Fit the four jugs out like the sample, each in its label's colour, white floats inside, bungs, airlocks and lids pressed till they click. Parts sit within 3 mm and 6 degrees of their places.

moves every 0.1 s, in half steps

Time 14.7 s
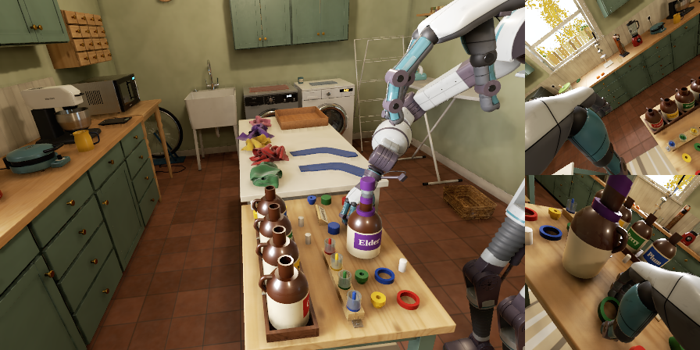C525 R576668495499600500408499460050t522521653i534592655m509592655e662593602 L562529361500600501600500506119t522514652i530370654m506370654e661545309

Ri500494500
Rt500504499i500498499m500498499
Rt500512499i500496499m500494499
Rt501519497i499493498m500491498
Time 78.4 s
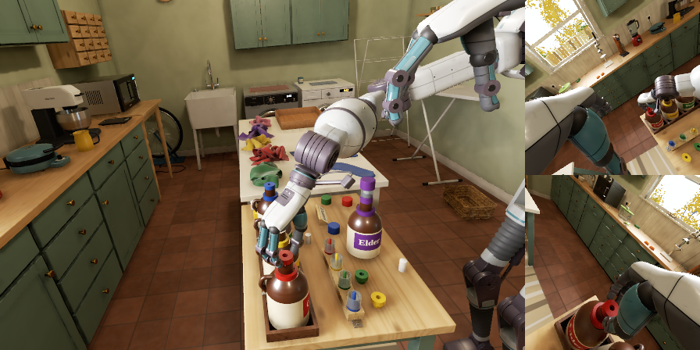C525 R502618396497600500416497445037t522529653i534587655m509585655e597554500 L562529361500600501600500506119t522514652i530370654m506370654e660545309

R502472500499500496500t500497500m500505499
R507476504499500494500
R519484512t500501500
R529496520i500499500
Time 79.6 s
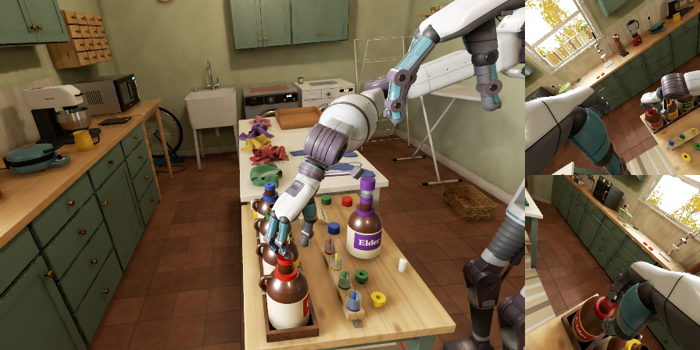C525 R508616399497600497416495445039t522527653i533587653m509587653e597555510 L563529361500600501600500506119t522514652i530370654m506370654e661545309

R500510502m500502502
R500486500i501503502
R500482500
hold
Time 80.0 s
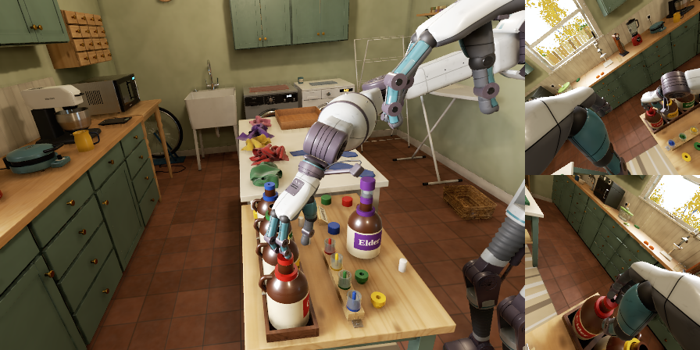C525 R508615399499600498416498445042t522527653i534590656m509589655e596555510 L561530361500600501600500506119t522514652i530370654m506370654e660546309

R500490500i500499499
Rm500499499
hold
hold
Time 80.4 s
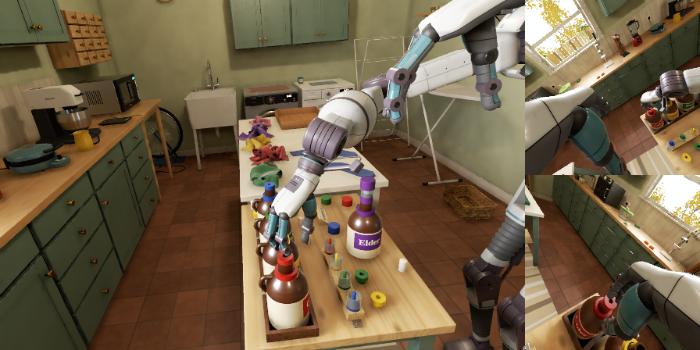C525 R509613400499600499416499445041t522527653i534589655m509589654e596554510 L562529361500600501600500506119t522514652i530370654m506370654e661545309

hold
R498506500
R500504500
hold
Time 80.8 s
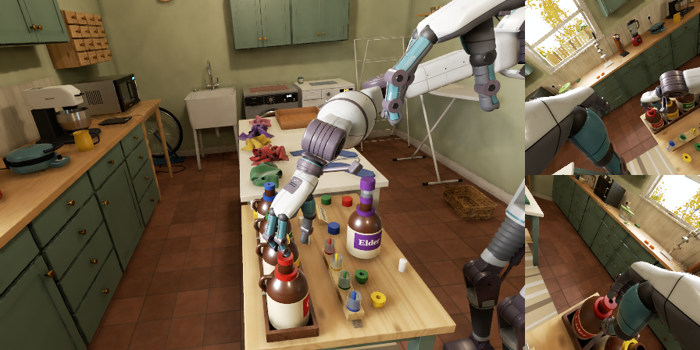C525 R508614400499600499416499445041t522527653i534589655m509588654e596554509 L562529361500600501600500506119t522514652i530370654m506370654e660545309

hold
hold
hold
hold
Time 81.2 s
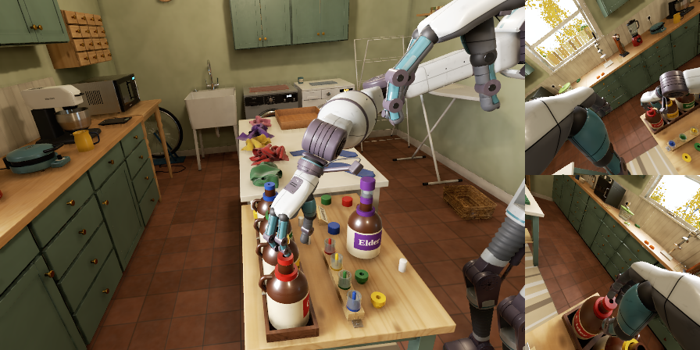C525 R508614400499600499416499445041t522527653i534589655m509588654e596554509 L562529361500600501600500506119t522514652i530370654m506370654e661545309

Li501500500
Li502500500m501500500
Li503500500m503500500
Li503500500
hold
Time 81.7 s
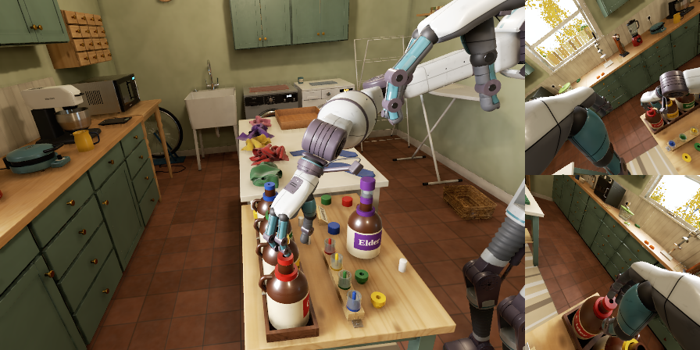C525 R508614400499600499416499445041t522527653i534589655m509588654e596554509 L562529361500600501600500506119t522514652i533371654m509370654e661545309

hold
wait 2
R505484513 L500522510500504500500t500497501i500506501m500503500
R513468530e493482543 L501546522500510500500t500494501i500509501m500507500
R525454556e491478578 L502578534500520498500t500491501i500511500m500510500
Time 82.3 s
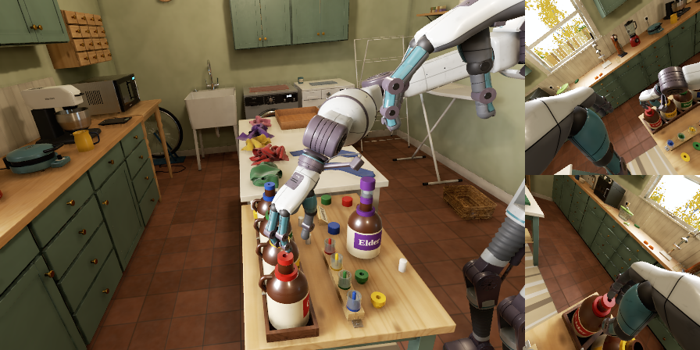C525 R510611402499600499416499445041t522527653i534589655m509588654e595553513 L562533363500600501600500503116t522511653i534376655m509373654e662547309

R536450578e497480601 L501596541500526500500t500489501i500511500m500511500
R542454595e502488615 L502614545500530500500t500489500i500510500m500511500
R543456597e508488615 L504612542500532500500t500489500i500511500m500511500
R545462598e513488612 L503614540500536500500t500489500i500511500m500511500
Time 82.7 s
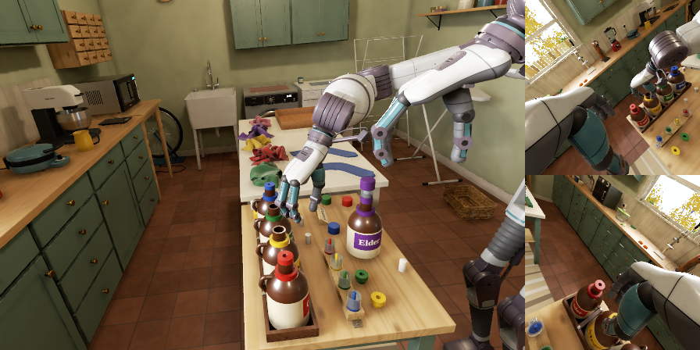C525 R518601419498600499416498445041t522527653i534589655m509588654e596549535 L562554371500600500599500483088t522497653i533390655m509387654e668556308

R547468598e519488609 L500614537500538500500t500489500i500511500m500511500
R547468598e525486607 L500612537502540500500t500489500i500511500m500511500
R548470600e528486604 L501612539502540500500t500490500i500505500m500511500
R546470602e534486603 L503612538500540500500t500491500i500505500m500505500
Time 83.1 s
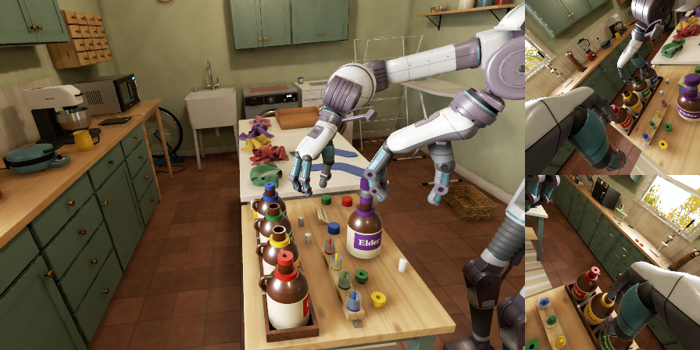C525 R529594441498600499416498445041t522527653i534589655m509588654e603547563 L562580380500600500588500453060t522483653i533403655m509402655e674567309

R546472602e537486600 L503610538500540500500t500498500m500505500
R546472600e543484597 L502608536500542500500t500498500
R548478602e547484596 L501612533500542500500t500498500i500502500
R546478602 L500612535500540500500t500486498i500507499m500507498
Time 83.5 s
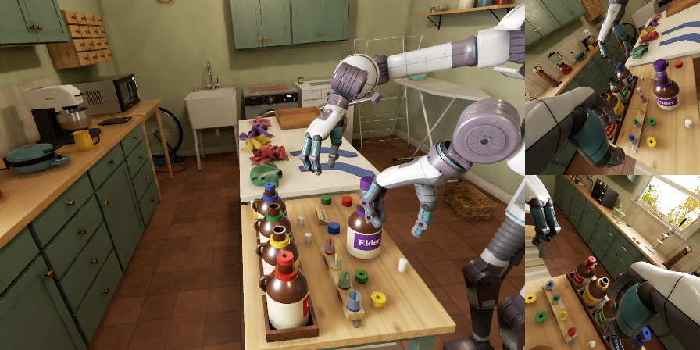C525 R537589459498600499416498445041t522527653i534589655m509588654e610544578 L563599386500600500574500432055t522480653i533405655m509405654e675573312

R548478602 L502614534500540498500t500498500i500501500m501500500
R546478602 L502612534500540500500i500499500
R546482602 L501612533500538500500
R549486604e571478586 L501616533500536500500i500498500
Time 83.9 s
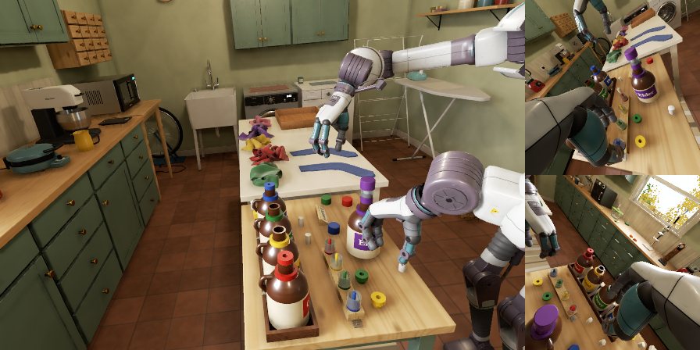C525 R547585479498600499416498445041t522527653i534589655m509588654e623542596 L563622393500600500552500415051t522477653i533406654m509405654e673582318

R548488602e577476585 L501616531500536500500
R546492600e580478578 L502614528500532500500
R544498594 L501608524500528500500
R535506574 L503592520498522500500
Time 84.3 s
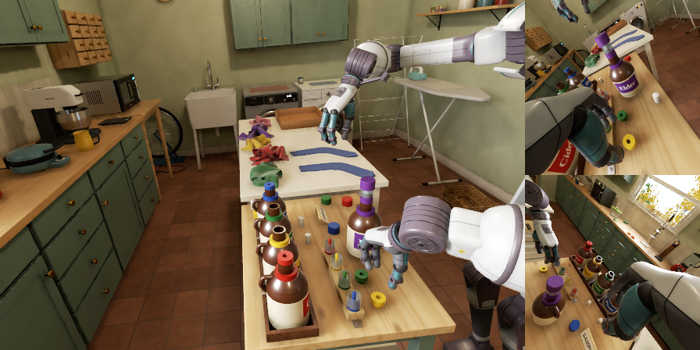C525 R557583499498600499416498445041t522527653i534589655m509588654e639538612 L563646399500600500531500405052t522478653i534406654m509405654e669591326

R524514550 L501568512498516500500
R510514524 L499540504
R503512512 L498524500500504500500
R500508502 L500510498
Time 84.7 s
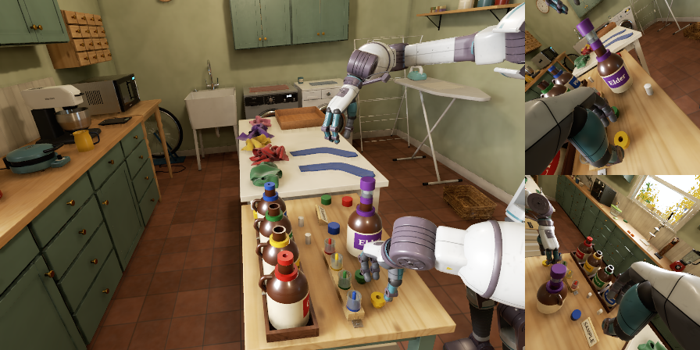C525 R560586506499600499417498445041t522527653i534589655m509588654e646538617 L564656400500600500524500403052t522478653i534406654m509405654e668595330

hold
L500500500
hold
hold
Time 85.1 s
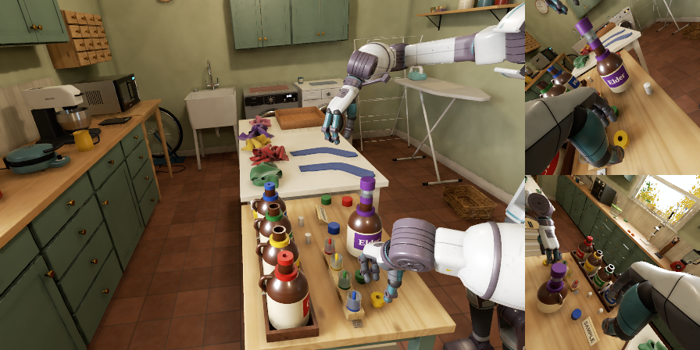C525 R560586506499600499416499445041t522527653i534589655m509588654e646538617 L564656400500600499524499403052t522478653i534406654m509405654e668595330

hold
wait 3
R502498501
hold
hold
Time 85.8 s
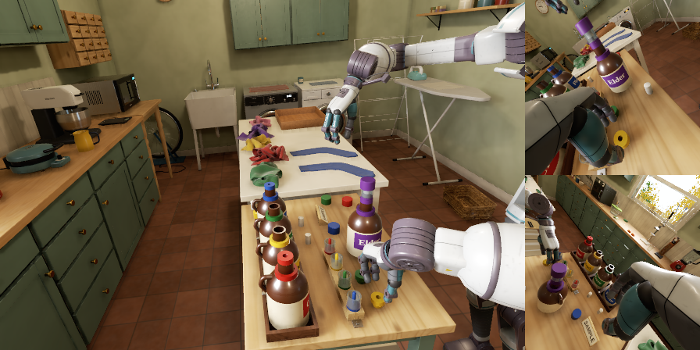C525 R560586506499600499416499445041t522527653i534589655m509588654e646538617 L563656400500600499524500403052t522478653i534406654m509405654e668595330

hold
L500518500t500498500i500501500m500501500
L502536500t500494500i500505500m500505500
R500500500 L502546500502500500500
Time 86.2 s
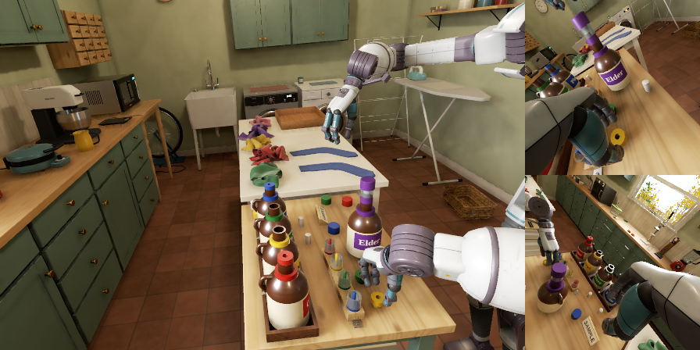C525 R560586506499600499416499445041t522527653i534589655m509588654e646538617 L564661400500600500524499403046t522475653i534408654m509408654e668596331

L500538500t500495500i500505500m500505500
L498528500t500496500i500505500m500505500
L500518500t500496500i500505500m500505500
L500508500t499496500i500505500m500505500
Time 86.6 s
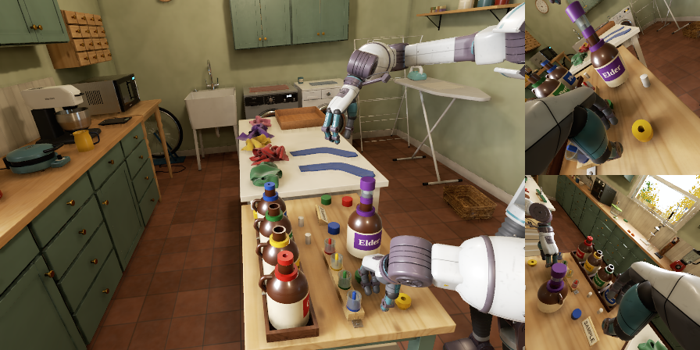C525 R560586506499600499416499445041t522527653i534589655m509588654e646538617 L564666400500600500524500403035t522470654i533414654m509414654e669599333

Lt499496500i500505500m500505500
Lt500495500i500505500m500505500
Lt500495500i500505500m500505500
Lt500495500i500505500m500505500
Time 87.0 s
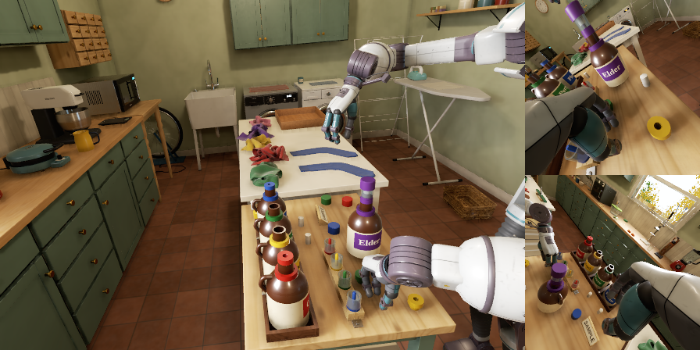C525 R560586506499600499416499445041t522527653i534589655m509588654e646538617 L564666400500600500524500403024t522464654i534420655m509420654e669599333

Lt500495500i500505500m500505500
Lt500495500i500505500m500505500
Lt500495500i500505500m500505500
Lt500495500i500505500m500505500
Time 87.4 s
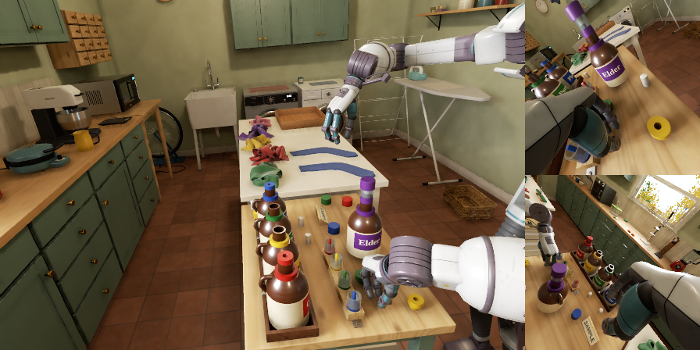C525 R560586506499600499416499445041t522527653i534589655m509588654e646538617 L564666400500600500524500403012t522459654i534426655m509426655e669599333

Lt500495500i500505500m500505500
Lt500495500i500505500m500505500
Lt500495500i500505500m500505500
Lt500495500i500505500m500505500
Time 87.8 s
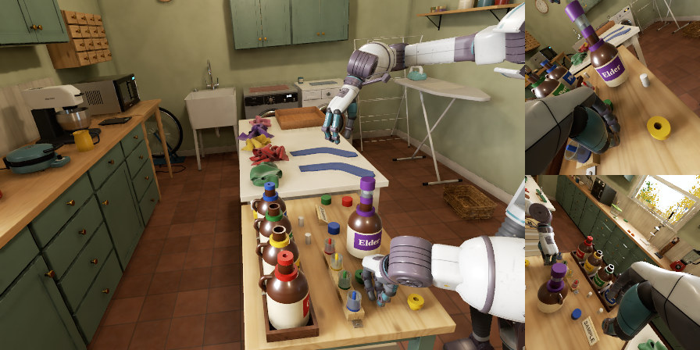C525 R560586506499600499416499445041t522527653i534589655m509588654e646538617 L564666400500600500524500403000t522453654i534432655m509432655e669599333

L506490499500498500500t500504500i500495500m500495500
L518474498500492500500t500509500i500490500m500490500
L538460495500482500500t500513500i500487500m500487500
L560454492500472500500t500512500i500487500m500488500
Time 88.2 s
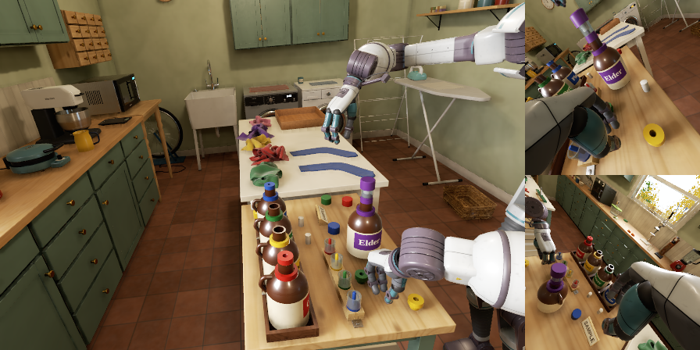C525 R560586506499600499416499445041t522527653i534589655m509588654e646538617 L568661400500600500532500405019t522462654i534423655m509422655e673597329

L575458489500466500500t500512500i500488500m500489500
L582466489500464500500t500512500i500488500m500488500
L572480492502470500500t500512500i500489500m500488500
L556496495502480500500
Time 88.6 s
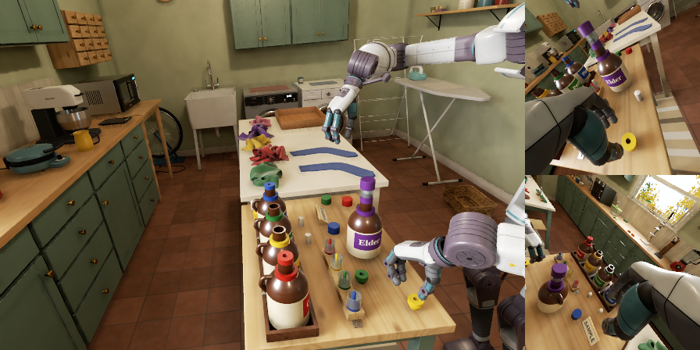C525 R561586506499600499417498445041t522527653i534589655m509588654e646538617 L584655398500600500552500415047t522476654i534408655m509408655e689591318

L532506497500490500500i500496500
L516510498500494500500
L504508499
hold
